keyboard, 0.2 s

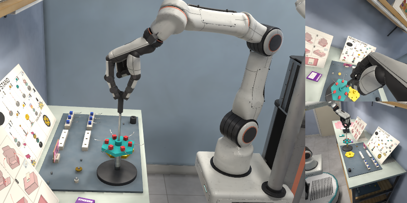R -66 401 970, -2 100 -7, -94 0 35, 6, tips 21 49 176, 34 76 178, 9 78 178, -14 61 80, -31 59 72. Base. Camera 721, 4 40 92, 100 -9 0

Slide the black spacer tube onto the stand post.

> f14 x6
